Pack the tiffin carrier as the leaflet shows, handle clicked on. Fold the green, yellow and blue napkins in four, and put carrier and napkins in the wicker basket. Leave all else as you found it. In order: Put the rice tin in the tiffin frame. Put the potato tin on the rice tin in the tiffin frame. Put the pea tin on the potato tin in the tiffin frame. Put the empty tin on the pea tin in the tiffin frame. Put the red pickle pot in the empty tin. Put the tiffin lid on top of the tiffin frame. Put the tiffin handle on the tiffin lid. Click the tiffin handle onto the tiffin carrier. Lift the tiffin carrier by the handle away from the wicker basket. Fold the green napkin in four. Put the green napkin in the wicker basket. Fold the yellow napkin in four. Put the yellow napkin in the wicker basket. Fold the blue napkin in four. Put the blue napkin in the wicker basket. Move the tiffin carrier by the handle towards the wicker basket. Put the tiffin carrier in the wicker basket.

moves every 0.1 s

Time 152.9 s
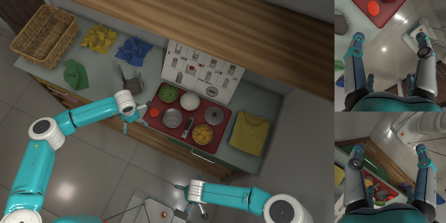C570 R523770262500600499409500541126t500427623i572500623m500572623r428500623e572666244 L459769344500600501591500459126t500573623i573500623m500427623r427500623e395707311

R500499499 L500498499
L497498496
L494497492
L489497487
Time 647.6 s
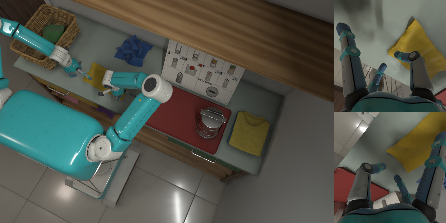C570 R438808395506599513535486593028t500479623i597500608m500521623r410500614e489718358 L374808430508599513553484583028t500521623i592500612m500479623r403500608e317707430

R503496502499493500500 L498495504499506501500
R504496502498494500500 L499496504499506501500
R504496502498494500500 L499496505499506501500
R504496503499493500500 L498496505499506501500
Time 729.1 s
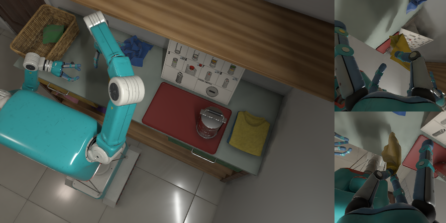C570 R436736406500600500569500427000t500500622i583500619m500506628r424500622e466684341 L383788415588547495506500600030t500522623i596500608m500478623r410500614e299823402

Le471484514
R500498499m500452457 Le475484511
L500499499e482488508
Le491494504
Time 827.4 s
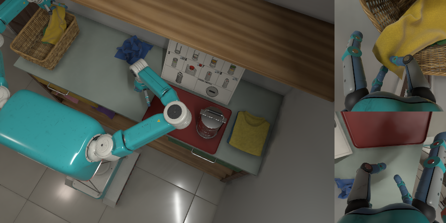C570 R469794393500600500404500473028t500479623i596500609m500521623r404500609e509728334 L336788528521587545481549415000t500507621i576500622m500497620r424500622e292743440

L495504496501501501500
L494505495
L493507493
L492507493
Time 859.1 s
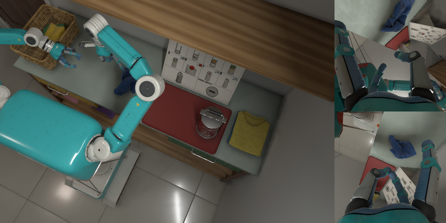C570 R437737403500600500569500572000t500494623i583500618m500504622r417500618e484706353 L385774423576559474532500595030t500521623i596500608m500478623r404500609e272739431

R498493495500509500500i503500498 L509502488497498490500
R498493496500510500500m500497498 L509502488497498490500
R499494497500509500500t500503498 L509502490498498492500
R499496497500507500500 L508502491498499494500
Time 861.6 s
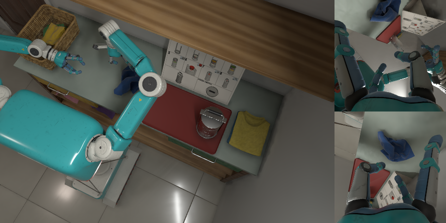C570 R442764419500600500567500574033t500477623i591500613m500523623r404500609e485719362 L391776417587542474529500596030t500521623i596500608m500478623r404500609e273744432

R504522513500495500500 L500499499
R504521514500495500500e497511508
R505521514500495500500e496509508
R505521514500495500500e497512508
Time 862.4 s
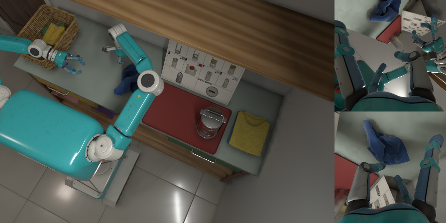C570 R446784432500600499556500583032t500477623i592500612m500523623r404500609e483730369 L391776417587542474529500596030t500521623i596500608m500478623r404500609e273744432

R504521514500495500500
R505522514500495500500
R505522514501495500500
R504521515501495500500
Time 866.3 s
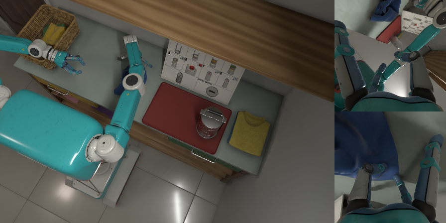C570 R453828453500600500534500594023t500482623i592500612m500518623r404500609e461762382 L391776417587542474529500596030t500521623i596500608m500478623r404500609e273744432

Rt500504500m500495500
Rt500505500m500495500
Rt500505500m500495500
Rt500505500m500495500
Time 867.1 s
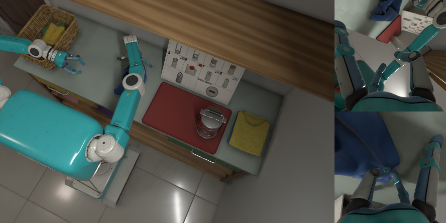C570 R453828453500600500534500594002t500492623i592500612m500508623r404500609e461762382 L391776417587542474529500596030t500521623i596500608m500478623r404500609e273744432

Rt500505500m500495500
Rt500506500m500494501
Rt500504499m500493501
Rt500514492i503500497m500482489r501500501
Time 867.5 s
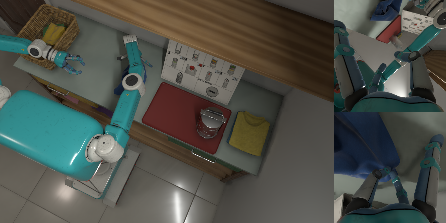C570 R453828453500600500534500594000t500494625i592500612m500506626r404500609e461761382 L391776417587542474529500596030t500521623i596500608m500478623r404500609e273744432

Rt500525483i501500499m500467474r503500503
R499502499t500528477i498500502m500462461r506500505
Ri496500503r507500505
Ri496500503m500462462r506500504
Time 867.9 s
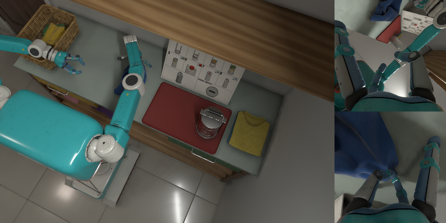C570 R453828453500600500534500594000t500500622i589500615m500505625r410500614e461761382 L391776417587542474529500596030t500521623i596500608m500478623r404500609e273744432

Ri496500503r505500504
Rt500524480i496500503r506500504
Ri497500502
hold
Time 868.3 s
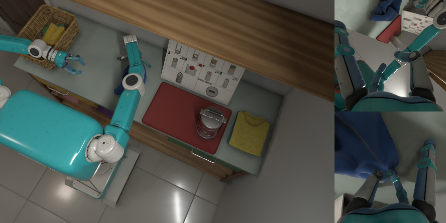C570 R453828453500600500534500594000t500500621i585500618m500505625r416500618e461761382 L391776417587542474529500596030t500521623i596500608m500478623r404500609e273744432

R499500499r504500502
R499498499r505500502
R499495499r505500502
R500492498r505500502e505491499
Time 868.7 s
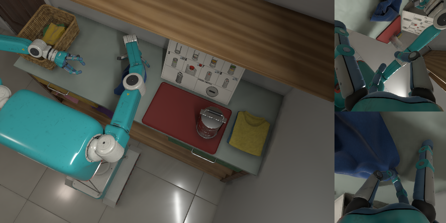C570 R453827453500600500534500594000t500501621i582500619m500506625r422500620e462761382 L391776417587542474529500596030t500521623i596500608m500478623r404500609e273744432

R500490497m500460461r504500502e507490498
R499489497
R499490497
R499490497
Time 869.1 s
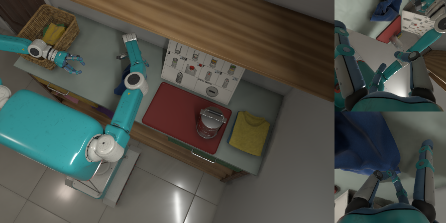C570 R453823452500600500534500594000t500501621i582500619m500506625r425500622e464757381 L391776417587542474529500596030t500521623i596500608m500478623r404500609e273744432

R498490496
R498491496t500508494m500477484r501500500
R498492497t500504496i499500501m500483488r506500502
R499494498t500501498i497500502m500488492
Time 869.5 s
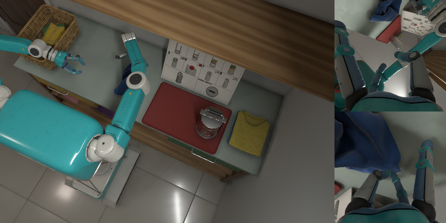C570 R452820451500600500534500594000t500499622i582500620m500506625r428500623e467755381 L391776417587542474529500596030t500521623i596500608m500478623r404500609e273744432

R500495498t500499498i499500500m500493495r503500501
R500496498i504500497m500494496r494500498
Rt500500499i507500495r489500496
Rt500501499i509500494r488500495
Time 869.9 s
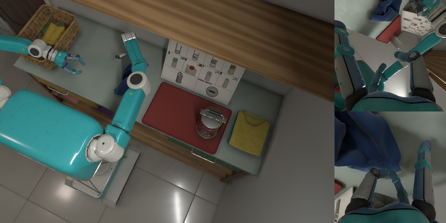C570 R452819450500600500534500594000t500496621i581500620m500506624r422500621e468754380 L391776417587542474529500596030t500521623i596500608m500478623r404500609e273744432

Ri509500494m500495497r491500495
Ri508500495r494500496
Rt500499500i506500495m500498498r495500497
R499499499501499500500t500489501i506500495m500508500r493500495
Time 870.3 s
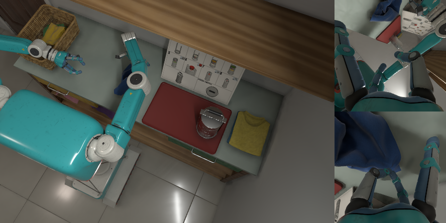C570 R452819450500600500534500594000t500495621i589500615m500506624r415500617e468754380 L391776417587542474529500596030t500521623i596500608m500478623r404500609e273744432

Rt500478502i506500495m500520501r490500493
R501499499500499500500t500477501i507500494m500522501r490500492
R501499499500498500500t500485500
R500499499500497500500t500494500
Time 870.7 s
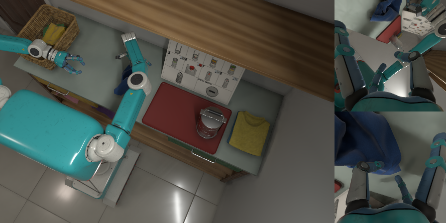C570 R452820450500600500531500595039t500473622i595500609m500526624r405500609e468755380 L391776417587542474529500596030t500521623i596500608m500478623r404500609e273744432

R500499500m500503499
R500499500500498500500
R500499499500497500500t500501500
R500499499500497500500
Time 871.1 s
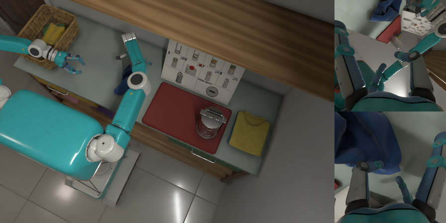C570 R452820450500600500528500596041t500472623i596500608m500527623r404500608e468755380 L391776417587542474529500596030t500521623i596500608m500478623r404500609e273744432

R500499499500498500500m500499500
R500499500500498500500t500501501
R500499500500497500500
R500499499500497500500t500501500
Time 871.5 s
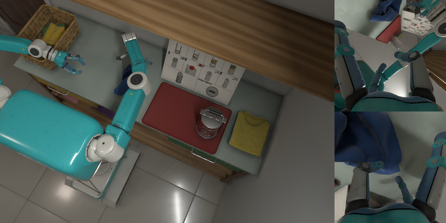C570 R452820451500600500524500597039t500473623i596500608m500526623r404500608e468755380 L391776417587542474529500596030t500521623i596500608m500478623r404500609e273744432

R500499499500498500500
R500499499500498500500
R500500499500497500500
hold
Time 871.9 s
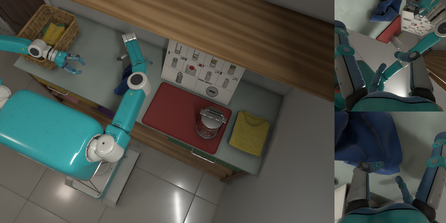C570 R453821450500600500520500598039t500474623i596500608m500526623r404500608e468755380 L391776417587542474529500596030t500521623i596500608m500478623r404500609e273744432

R500499500500498500500
R500499500500497500500
hold
R501499499501498500500
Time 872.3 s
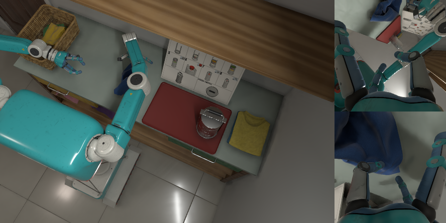C570 R453821451500600500517500599039t500474623i596500608m500526623r404500608e467756380 L391776417587542474529500596030t500521623i596500608m500478623r404500609e273744432

R501499499501497500500
R500499499500497500500
R500499500
R500499500500498500500
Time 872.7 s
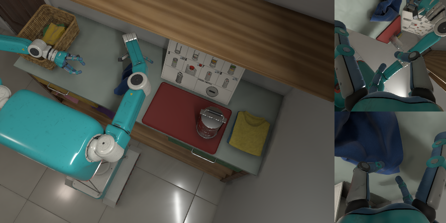C570 R453821451500600500514500599039t500474623i596500608m500526623r404500608e468756380 L391776417587542474529500596030t500521623i596500608m500478623r404500609e273744432

R500500499500497500500
R500500499500497500500
R500499499500498500500
R500499500500498500500
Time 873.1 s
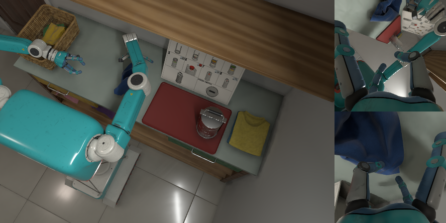C570 R453821451500600500510500600039t500474623i596500608m500526623r404500608e468756380 L391776417587542474529500596030t500521623i596500608m500478623r404500609e273744432

R501499500500498500500
R500499499500497500500
R500499499
R500499499500498500500
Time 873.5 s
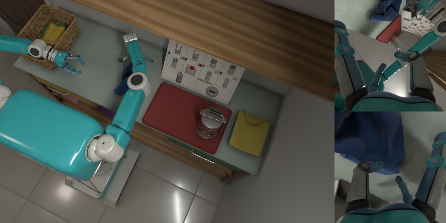C570 R453822451499600500506500600039t500474623i596500608m500526623r404500608e468756380 L391776417587542474529500596030t500521623i596500608m500478623r404500609e273744432

R500499499500497500500
R500499499
R501499500500498500500
R501500500500497500500
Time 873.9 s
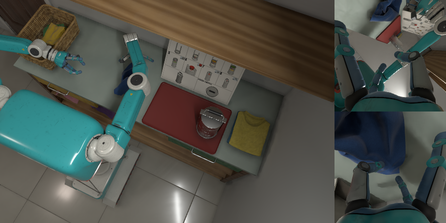C570 R454822451499600500502500600039t500474623i596500608m500526623r404500608e467757380 L391776417587542474529500596030t500521623i596500608m500478623r404500609e273744432

R500501499
R500502499501498499500
R500502499501498499500
R499502499500498500500
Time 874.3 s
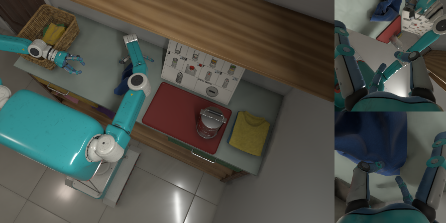C570 R454823451500600501499499600039t500474623i596500608m500526623r404500608e468757380 L391776417587542474529500596030t500521623i596500608m500478623r404500609e273744432

R499502500
R499501500500499500500
R500500499
hold
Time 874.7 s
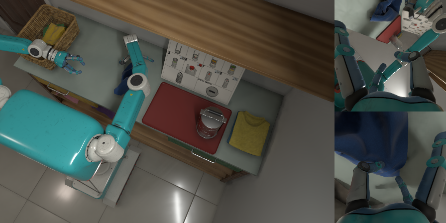C570 R454824451500600500498500600039t500474623i596500608m500526623r404500608e467758380 L391776417587542474529500596030t500521623i596500608m500478623r404500609e273744432

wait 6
R499499499
R499500499
R500502499
R500503499
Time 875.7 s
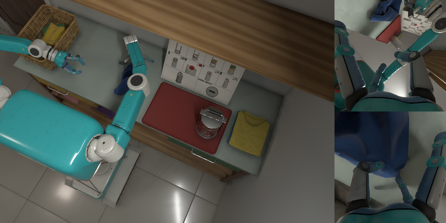C570 R454825451500600500498500600039t500474623i596500608m500526623r404500608e467759380 L391776417587542474529500596030t500521623i596500608m500478623r404500609e273744432

R499504499
R499504499
R500504499
R500503499
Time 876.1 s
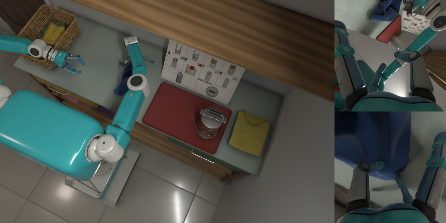C570 R454828451500600500498500600039t500474623i596500608m500526623r404500608e467760380 L391776417587542474529500596030t500521623i596500608m500478623r404500609e273744432

R499501499500499500500
R499500499
R500500499500500500500
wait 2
Rt500503500m500496500
Rt500504500m500495500
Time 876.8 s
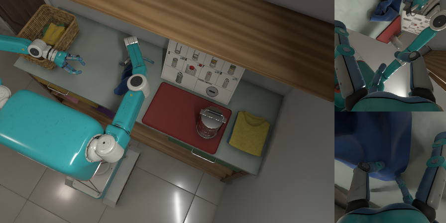C570 R454828451500600500497499600037t500475623i596500608m500525623r404500608e467761380 L391776417587542474529500596030t500521623i596500608m500478623r404500609e273744432

Rt500504500
Rt500504500m500495500
Rt500501500m500499500
Rt500510496i498500502m500484493r502500502
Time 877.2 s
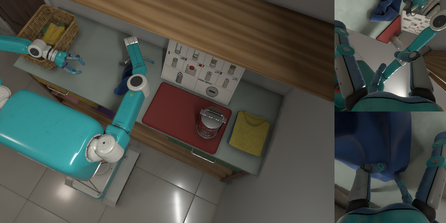C570 R454828451500600500497500600029t500479623i596500608m500521623r404500608e467761380 L391776417587542474529500596030t500521623i596500608m500478623r404500609e273744432

Rt500520489i496500503m500471483r504500503
Rt500525484i495500504m500465474r505500504
Rt500518489i495500504m500476483r505500504
Rt500508496i495500504m500489494r505500504
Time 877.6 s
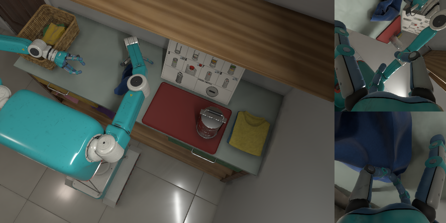C570 R454829451500600500497500600000t500492617i591500612m500503614r409500612e467761380 L391776417587542474529500596030t500521623i596500608m500478623r404500609e273744432

Rt500505499i495500504m500494498r505500504
Rt500503499i494500504m500497500r506500504
Rt500503500i494500504m500499502r506500504
Rt500503501i494500504m500501503r506500504
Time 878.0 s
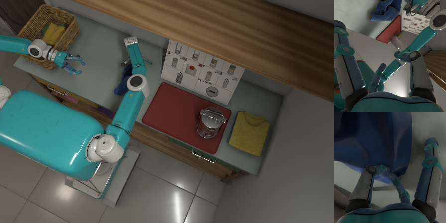C570 R454829451500600500497500600000t500491620i585500617m500503616r415500617e466761380 L391776417587542474529500596030t500521623i596500608m500478623r404500609e273744432

Rt500502501i494500503m500502504r506500503
Rt500501501i495500503m500502503r505500503
Ri499500500m500502503r501500500
Rt500500501i504500498m500502502r496500498
Rt500499501i506500496m500502502r494500496
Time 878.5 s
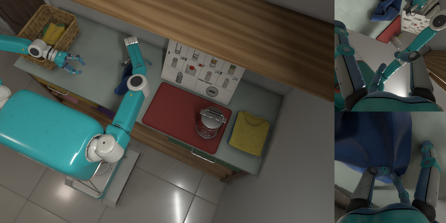C570 R454829451500600500497500600001t500492621i581500619m500506621r419500619e466761380 L391776417587542474529500596030t500521623i596500608m500478623r404500609e273744432

Ri507500496r493500496
Rt500488502i513500491m500512502r487500491
R500498500
R500496500t500478501m500518501
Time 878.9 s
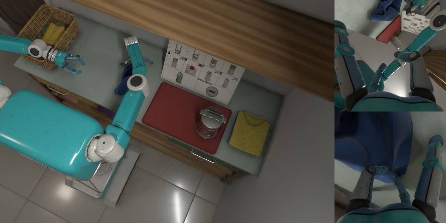C570 R454828451500600500497500600015t500485623i593500611m500514623r407500611e466761381 L391776417587542474529500596030t500521623i596500608m500478623r404500609e273744432

R499495499t500480500
R499494499t500488499
R500494500t500500499
R500494500t500501500m500498500
